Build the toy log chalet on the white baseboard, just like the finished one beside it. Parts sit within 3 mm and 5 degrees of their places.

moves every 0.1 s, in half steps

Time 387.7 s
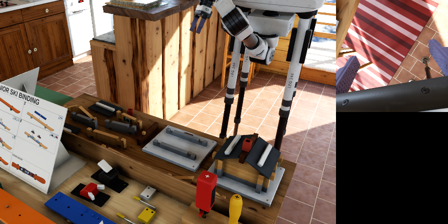C531 R534611630462589475482519596110e568580558

hold
B501498500
B504494500
B508488500
B513482500
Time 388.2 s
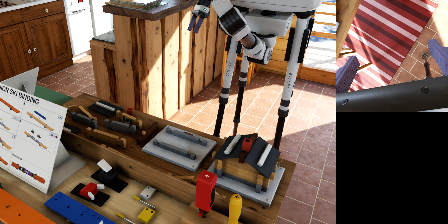C531 R530611630462589475482519596110e565580557

B517476500
B520470499
B523466499
B525463500
B527460500
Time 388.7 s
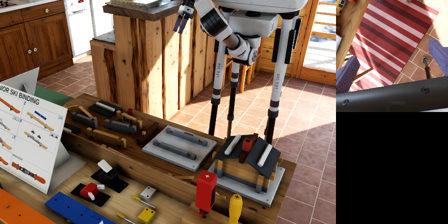C531 R510611628462589475482519596110e546580556

B529458500
B530457499
B529458499
B528459499
B527460500
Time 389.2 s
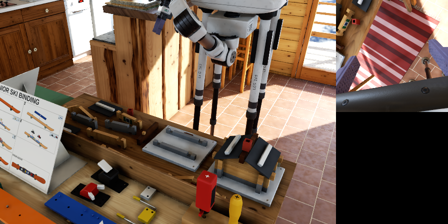C531 R483611626462589475482519597110e519580553

B526463500
B523466500
B520471499
B516476500
B513482500
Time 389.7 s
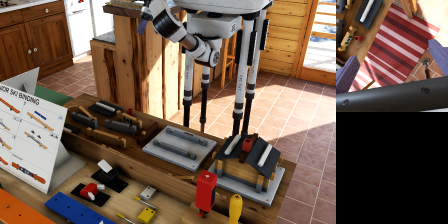C531 R463612624462589475482519597110e498580551

B509487500
B504493500
hold
hold
hold
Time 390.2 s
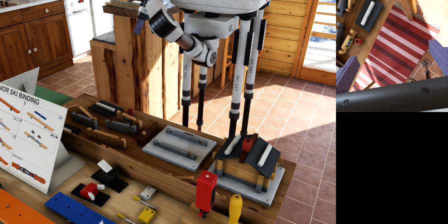C531 R461611624462589475482519597110e494580551

hold
hold
hold
R499504493500496500460
R499510484501490501460
R497516472501480501460
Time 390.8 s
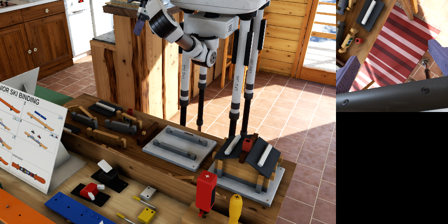C531 R460612622462589474479519596102e495581550

R496524459500472503460
R495530449501466504460
R495532446501464504460
R496532445501462504462e523508478
R495532446500462506500e521508479
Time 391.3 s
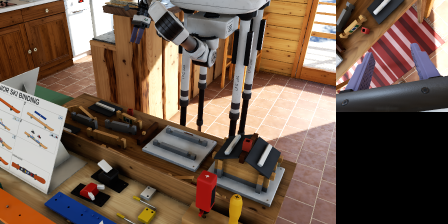C531 R459620609469588465451516585050e501582544

R493532445500462506500
R495532443499462504500
R496532445499462504500
R496532445499462504500
R496532445499462504500
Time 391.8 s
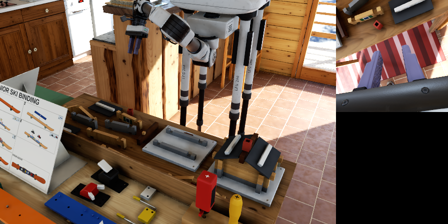C531 R457629595479587455423514563032e508582539

R496532445499462504500e516506487
R496532448499462504500e513508487
R495532446497462506500e511506489
R495532446497462506500
R498532446497462503500
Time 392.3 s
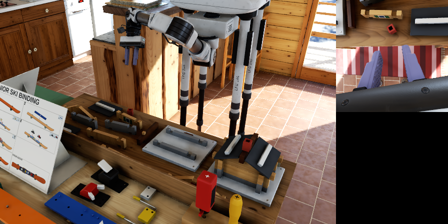C531 R456637580492586449406511532032e511584536

R498532446497462503500
R496532448496462504500
R496532448496462504500
R498532449496462504500
R499532448496462504500
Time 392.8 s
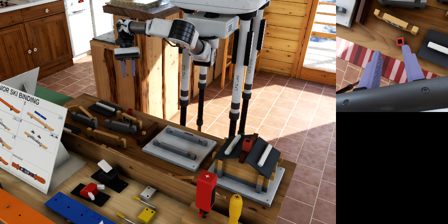C531 R455646566508584446400508497032e513585534

R498532446496462501500
R496530448496462501500
R496532450496462501500
R498532452494462503500e493522490
R498532449494462503500
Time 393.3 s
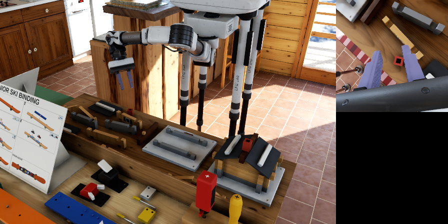C531 R454654553526582449408506462032e512589532

R498532449494462500500
R496532450494462500500
R496532450494462500500
R496532450494462500500
R496532450494462500500
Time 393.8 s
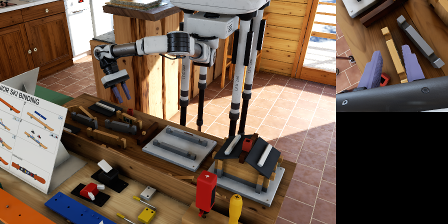C531 R453663539542580458427503432032e509595530

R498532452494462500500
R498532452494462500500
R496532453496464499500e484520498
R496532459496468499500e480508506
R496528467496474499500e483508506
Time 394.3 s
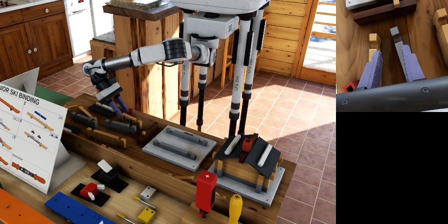C531 R452670528554578470451501413032e505601530

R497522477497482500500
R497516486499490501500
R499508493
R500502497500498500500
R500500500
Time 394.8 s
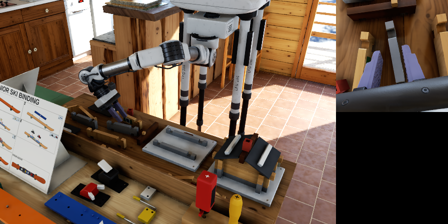C531 R451675524558578476462499408032e503603530

hold
R503500500
R510498496
R521498487
R534498478
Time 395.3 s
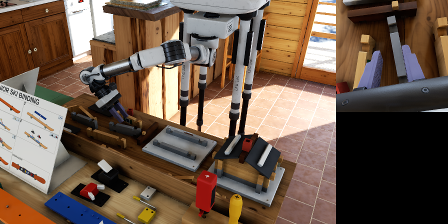C531 R453675522558578476462500407032e505603529

R541498473500502500500
R537498478
R526498486
R511500492
R503500497
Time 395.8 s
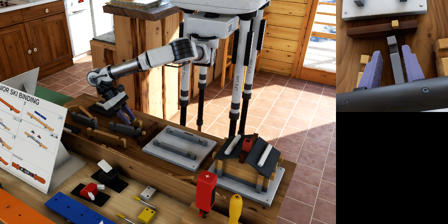C531 R461674517558578475461499408032e512600526

hold
hold
R491500503
R482500507
R480500508500498500500
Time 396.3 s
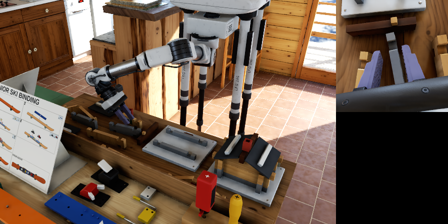C531 R459674518558578476462500408032e511601527

R483500508
hold
R496500501
hold
hold
R500512500
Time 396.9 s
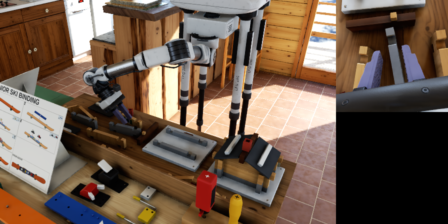C531 R457674519558578476462499407032e508601528

R500526500
R501544499
R501554499
R501546501501500501500
R500530500
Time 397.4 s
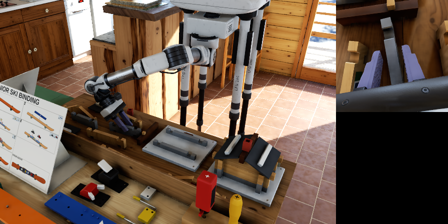C531 R457685519558578476462500407032e507607526

R500514500
hold
hold
R500500500500502500468
hold
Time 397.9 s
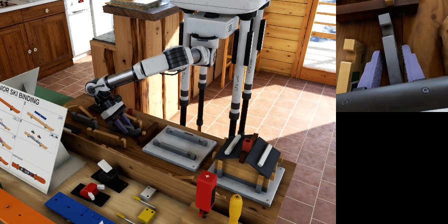C531 R457687519557578476462500408032e507608526

R500500500500500500500
hold
hold
hold
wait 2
R500484500
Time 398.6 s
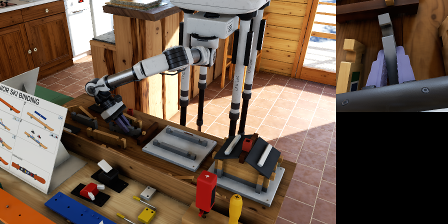C531 R457686519558578476462500408015e507608526

R500466500
R501438499
R504420496500502500500
R516426490500510500500
R528450483500520500500
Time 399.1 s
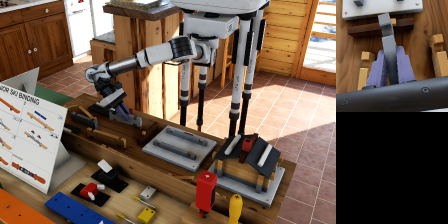C531 R459670518556578473457499410015e511599528

R541474476500530500500
R550488471500536500500
R553496468501538499500e572484488
R553498468501538499500e578504479
R551500469500538500500e585512478
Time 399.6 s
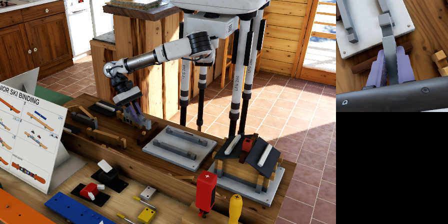C531 R472668510544578456430500428015e529593525

R553500471500538500500e591518481
R553500471500538500500e595520485
R551500469500538500500e598526488
R550500471500538500500e598516499
R550502471500538500500e600522505
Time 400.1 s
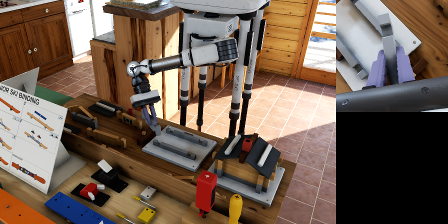C531 R486668501527578443410500457015e554598521

R550502471500538500500e605530509
R551502472500538500500e606530516
R551502472499538501500e610538523
R550502473499538501500e610540532
R550502473500538500500
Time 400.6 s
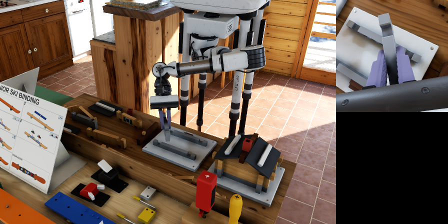C531 R499668494505578437400499491015e582607526

R551502472500538500500
R551500472499538501500
R550502473499538501500
R550502473500538500500
R550502473500538500500
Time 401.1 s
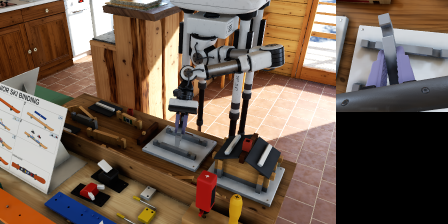C531 R511669487486577438402499522015e607612542

R550502476500538500500
R550504476500538500500
R543514480500532500500
R533524485500526500500
R520528492500516500500
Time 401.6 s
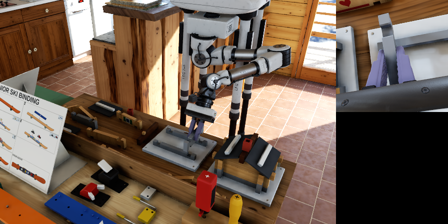C531 R523672481467577446414499552015e620617557

R510526496500508500500
R504516499
hold
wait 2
R501504501499500499500
R501508501
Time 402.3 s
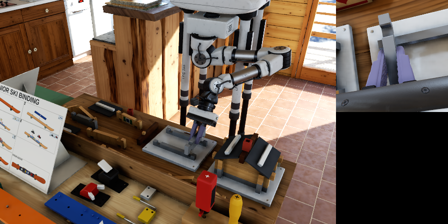C531 R524675481466577446415500553015e621620558

R504510501
R503510500501500499500
R501510501
R499512501
R500512500
